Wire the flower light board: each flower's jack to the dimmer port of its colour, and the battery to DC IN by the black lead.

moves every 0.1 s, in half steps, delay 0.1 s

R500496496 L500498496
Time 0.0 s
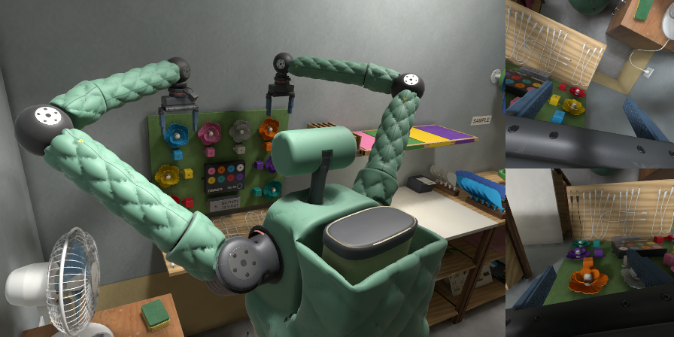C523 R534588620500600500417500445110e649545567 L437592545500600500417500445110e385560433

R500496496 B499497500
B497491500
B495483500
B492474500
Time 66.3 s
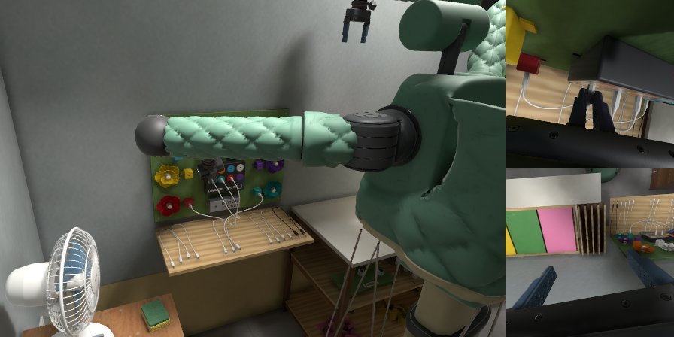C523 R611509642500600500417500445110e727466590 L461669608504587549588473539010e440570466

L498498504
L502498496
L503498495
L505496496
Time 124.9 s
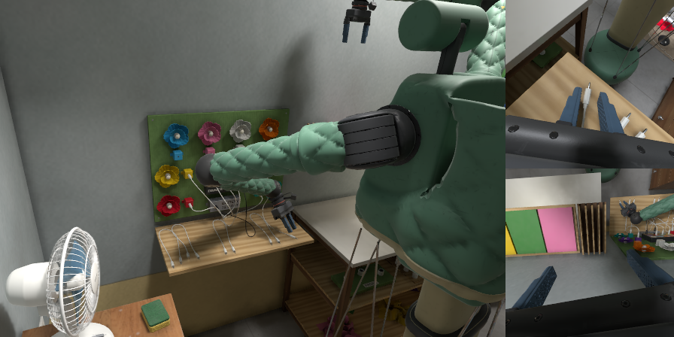C523 R612509643500600500417500445110e727466589 L558718586549579462439500421026e471614512

L502530496
L501528498
L501520498
L499510497502500501500
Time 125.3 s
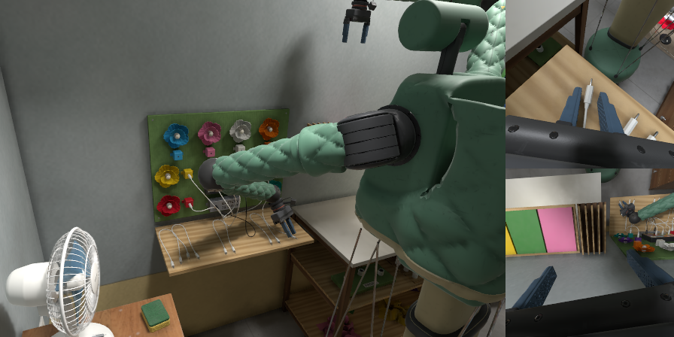C523 R611509643500600500417500445110e727466589 L558724586549579462439500421026e474618513

hold
hold
hold
L499498497500500500474
hold
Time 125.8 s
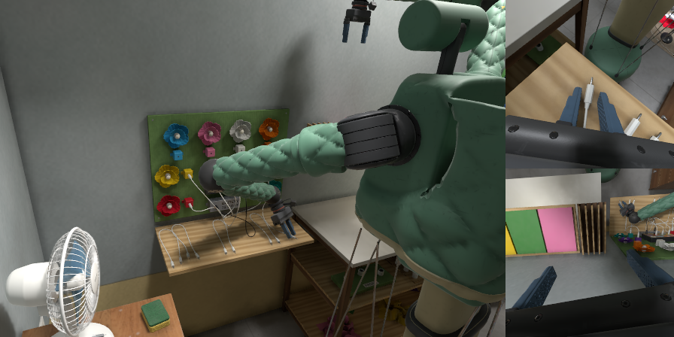C523 R611509643500600500417500445110e727466589 L558725586549579462439500421026e474618513

L501498498
hold
hold
hold
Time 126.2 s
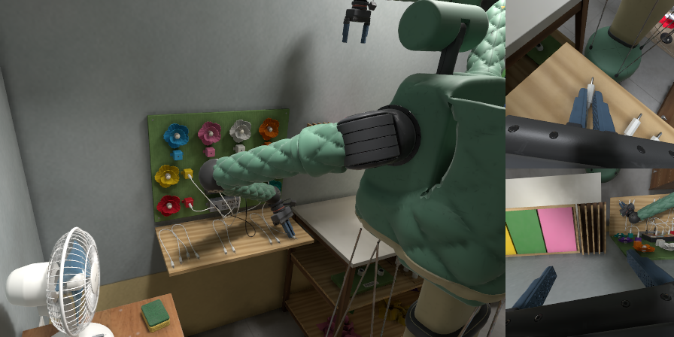C523 R611509643500600500417500445110e727466589 L558725586549579462439500421010e474619513

L498488499504508502500
L498478499506518506500e509478530
L494464499511534513500
L489454499517546516500
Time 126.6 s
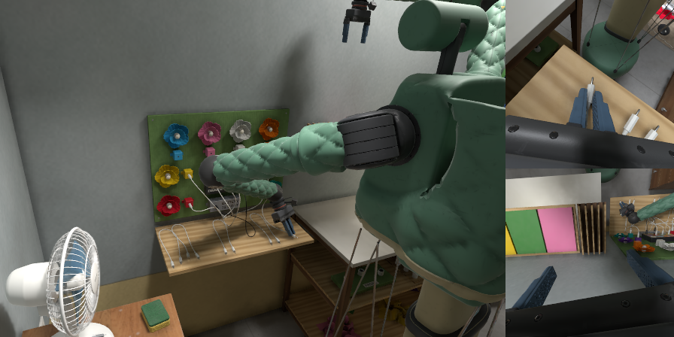C523 R611509643500600500417500445110e727466589 L558723586545581461434501425010e474616515

L484444500521556516500
L479442500524564515500e502434542
L474438502526568511500e497428535
L471440503525566509500e493436521
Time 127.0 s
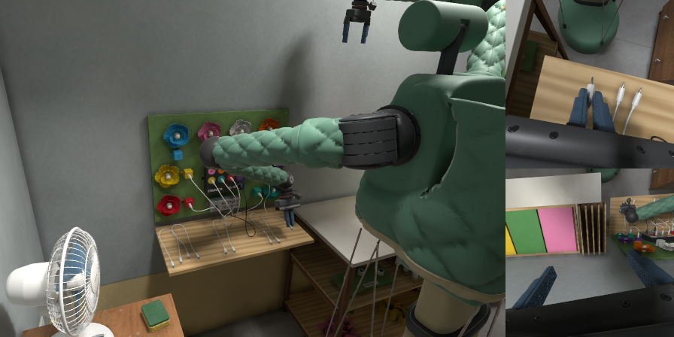C523 R612510643500600500417500445110e727466589 L554711587515592463406501465010e473602522

L466440504524568506500e488440510
L465442506524568502500e484444500
L465446506522568498500e482448495
L461446509518570496500e479448489
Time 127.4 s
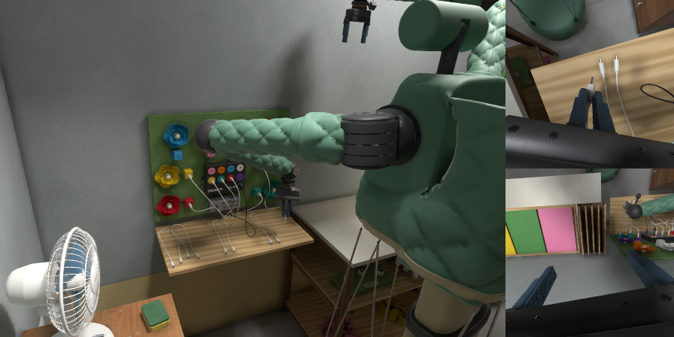C523 R611509643500600500417500445110e727466589 L547699589497598478401500516010e469587524

L458448511514570496500e479454484
L458452511509570496500e480458482
L455454512505570496500e486460488
L453454516503572499500e486456488
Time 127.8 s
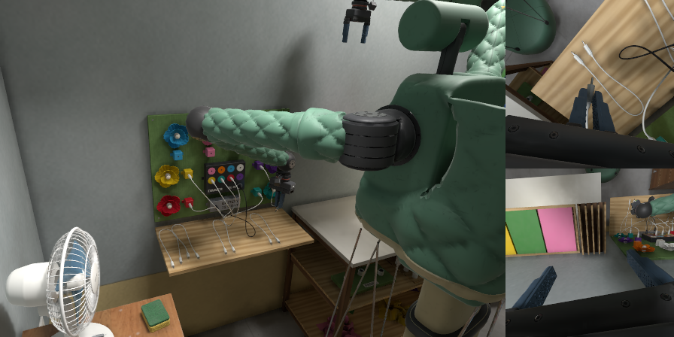C523 R611509643500600500417500445110e727466589 L538688592492599491424500565010e463575519

L453456516499572502500e490458493
L450460516498570504500e496464498
L448462520498570508500e499458502
L447466522498570512500e504460509
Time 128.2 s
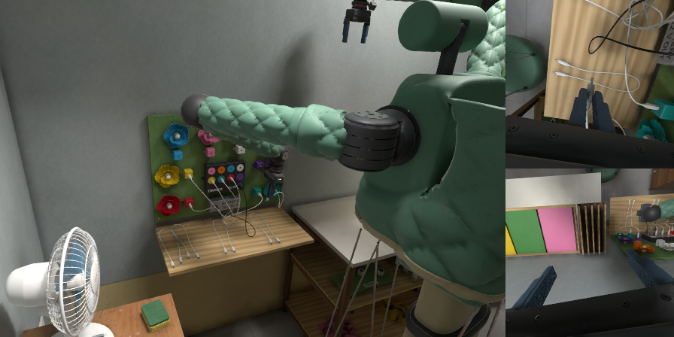C523 R611509643500600500417500445110e727466589 L527679596487599496469500595010e460564516

L447468524498572517500e508462511
L446470525500570521500e505460507
L447474526504568522500e504466505
L446476528507570524500e501466498
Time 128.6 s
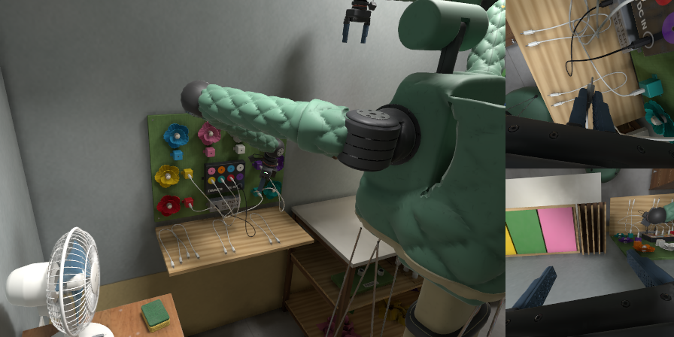C523 R611509643500600500417500445110e727466589 L515673602474596506522500598010e460554517

L448480529512568524500e484502475
L446480532516568525500e476516464
L453488529518562521500e475514462
L460490528520558518500e471534453
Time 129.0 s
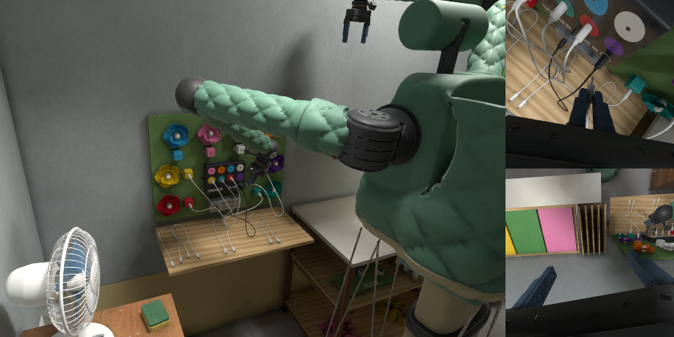C523 R611509643500600500417500445110e727466589 L504669610466589531568500573010e457550511

L469494524519550515500e473538454
L476498519517540511500
L486498513512528507500
L494496508510518503500
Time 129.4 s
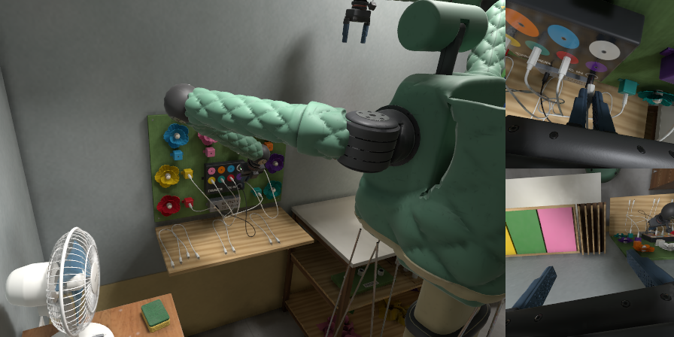C523 R611509642500600500417500445110e727466589 L498669615472581551588501548010e451555501

L497498501504510502500
hold
L499498497
hold
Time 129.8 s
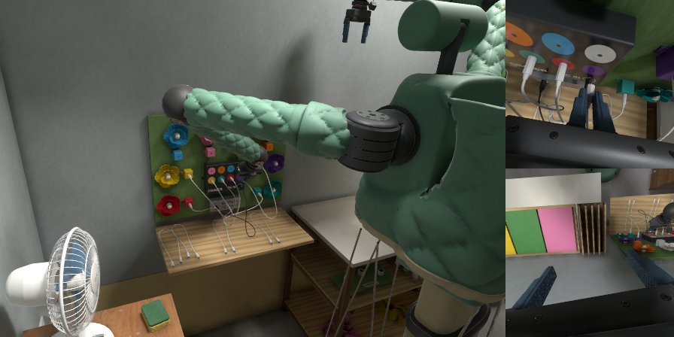C523 R612509643500600500417500445110e727466589 L497669617475579556592501540010e450555499

hold
hold
L499498497501500498500
hold
L497496496
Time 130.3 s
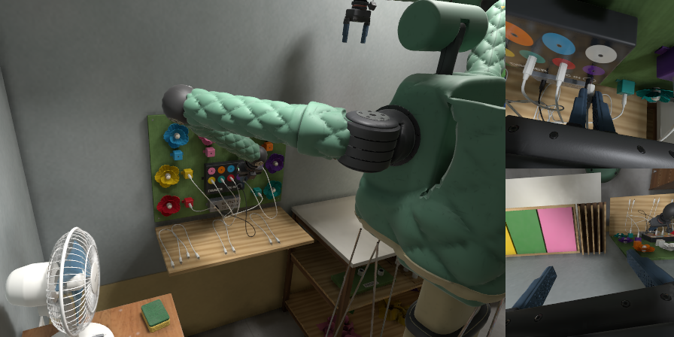C523 R611509643500600500417500445110e727466589 L497669617475579556592500540010e450555499

hold
hold
hold
L500498500502500501500
L499496502
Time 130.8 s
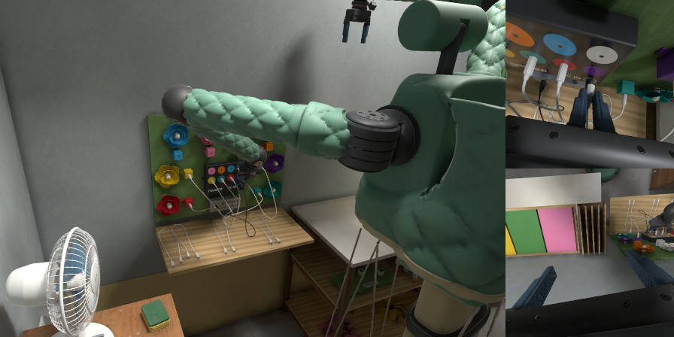C523 R611509643500600500417500445110e727466589 L497669617476579556592500540010e450555498

L496496503
L495496504
L496498507
L495498509
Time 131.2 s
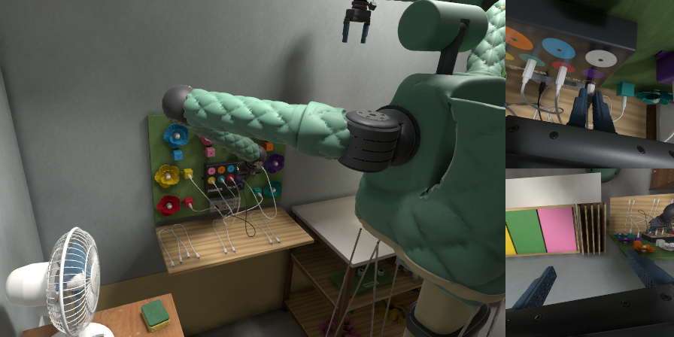C523 R611509643500600500417500445110e727466589 L496669618475578557592500540010e450555499

L494498511
L494496511
L493496512
L492496514502500501500
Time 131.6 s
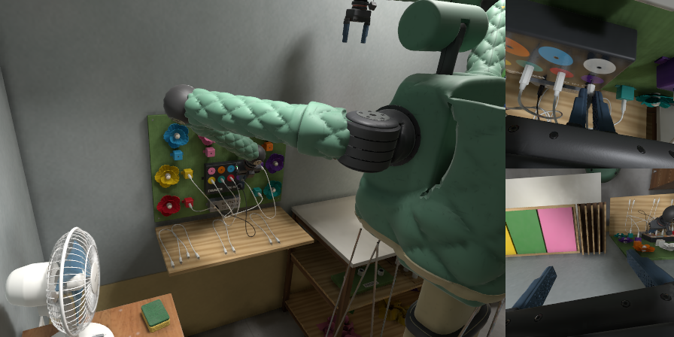C523 R611509643500600500417500445110e727466589 L495669620475579556592500540010e451555501

L492496514
L491496516
L491496516
L492496514
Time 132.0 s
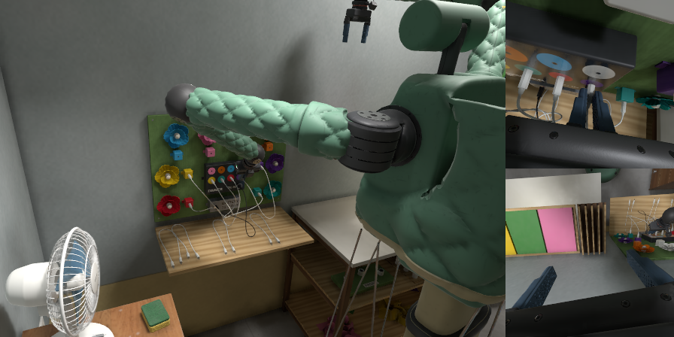C523 R612509642500600500417500445110e727466589 L495669622475579556592500540010e452555502

hold
hold
L496496503
L500496496
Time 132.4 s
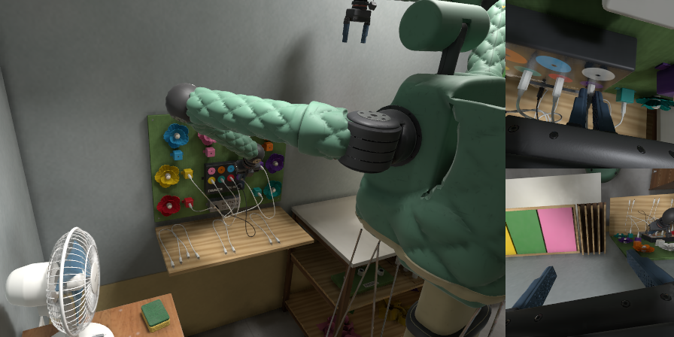C523 R611509642500600500417500445110e726466589 L494669622475580555592500540010e452555502

L501496494
L503496495
hold
hold
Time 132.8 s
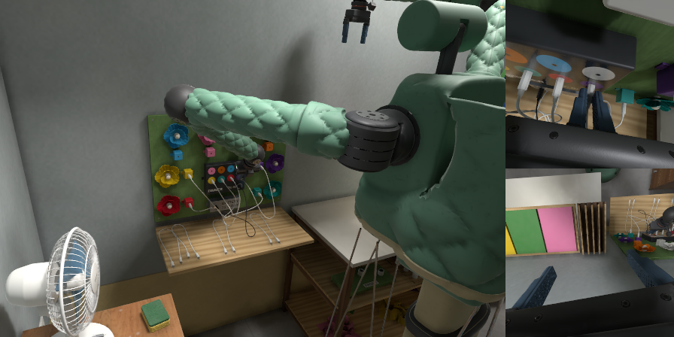C523 R611510643500600500417500445110e727466589 L494669622475579557592500540010e451555501

hold
hold
L499496497
hold
hold
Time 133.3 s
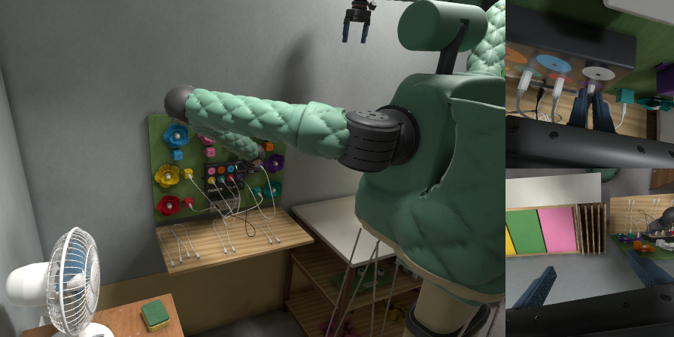C523 R611509643500600500417500445110e727466589 L494669622475578557592500540010e451555501

hold
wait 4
L499498497500500500512
hold
hold
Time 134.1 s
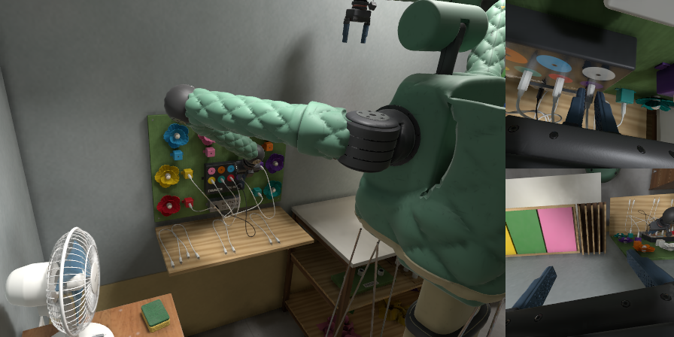C523 R611509643500600500417500445110e727466589 L494669622475579557592500540016e451555501

hold
hold
L505494487
L514488469
L526484451496492498500
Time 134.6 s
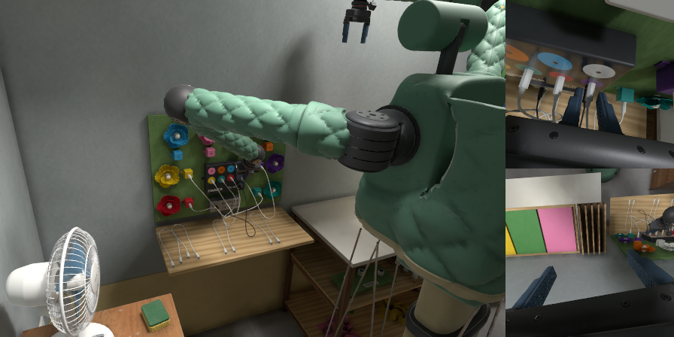C523 R611510643500600500417500445110e727466589 L495668620475579557592500540022e451555501

L536482433491480495504
L541486427483464489500
L545492429474448481500
L546500439472438476500e517502536
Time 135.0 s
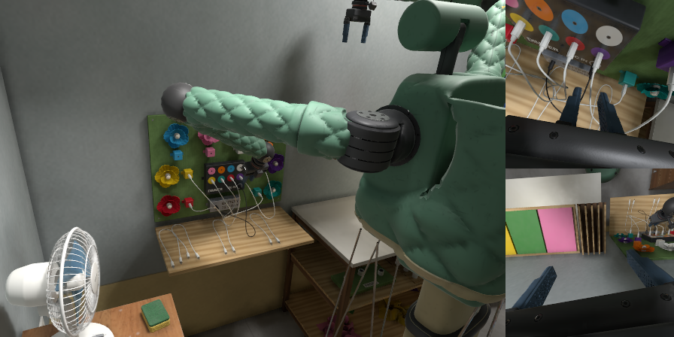C523 R611509642500600500417500445110e727466589 L502665608471583547585499553026e450553498

L544504447474434472500e513514530
L541510449478430470500e508530518
L539512453485430469500e501542507
L537518456490430472500e500548500
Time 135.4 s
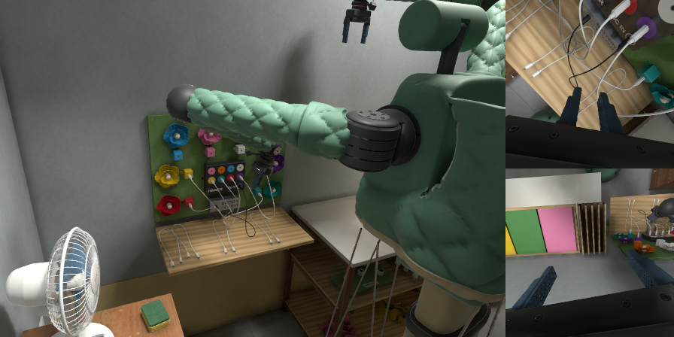C523 R612510643500600500417500445110e727466589 L513667595475596513543499590026e452555503

L534516462493428476500e499546497
L533526463497428480500e500554496
L533528468501424485500e499552493
L531532471502424492500e503548499
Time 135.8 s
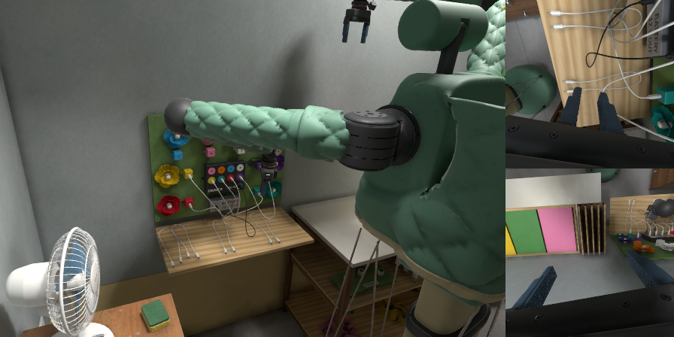C523 R611509642500600500417500445110e727466589 L520672587489599499489499599026e451565500

L529538472500424500500e509550509
L525542475497426505500e515548519
L522546476493426510500e522550530
L520552475487426511500e528550537
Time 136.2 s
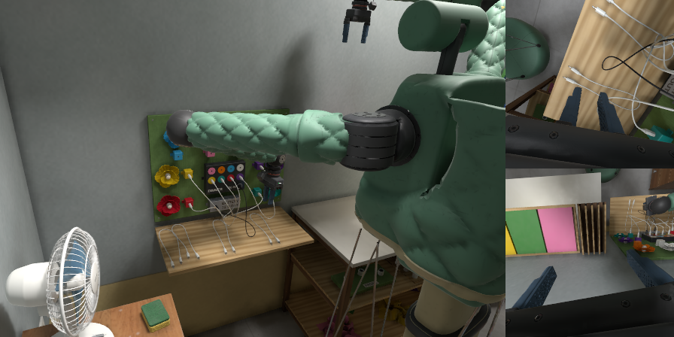C523 R612509643500600500417500445110e727466589 L526681582490599493437500577026e452574501

L519554478482428513500
L515560481477430513500
L515566481472432510500
L511572483468436508500e538568531
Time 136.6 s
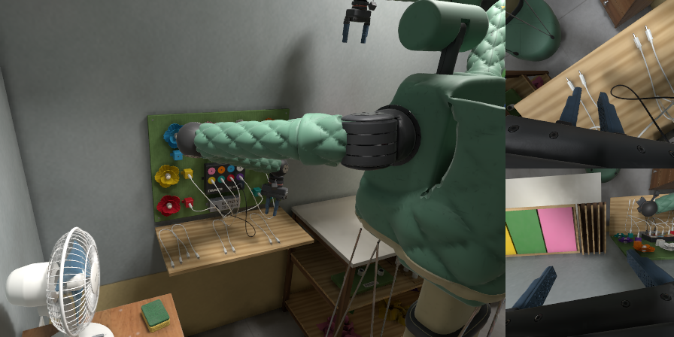C523 R611509643500600500417500445110e727466589 L530695578490595472406500533026e458586508

L506574485470442505500e538568527
L504570488474450502500e535568519
L502564492479462500500e532562513
L501550494486474497500e527550510
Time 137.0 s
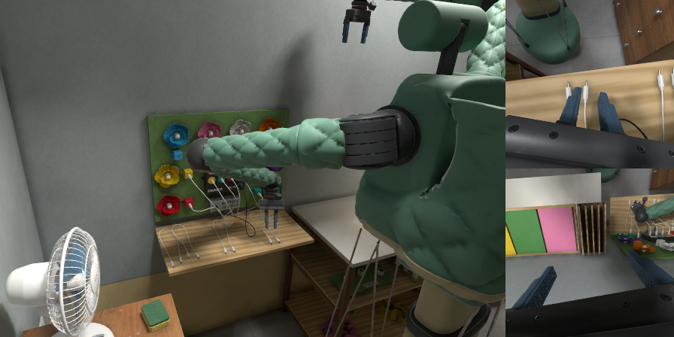C523 R611510643500600500417500445110e727466589 L531711575504586450400500491026e465600512

L500534496490482497500
L499518497496490500500
hold
hold
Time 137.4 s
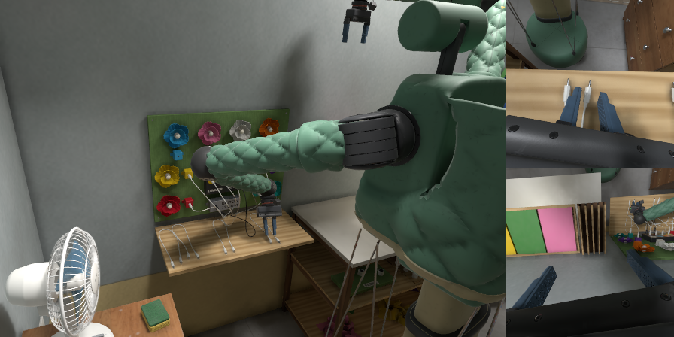C523 R611509643500600500417500445110e727466589 L531718575511583445402500480026e468607512

hold
L499498497
L499500497
L499512497
L501522498
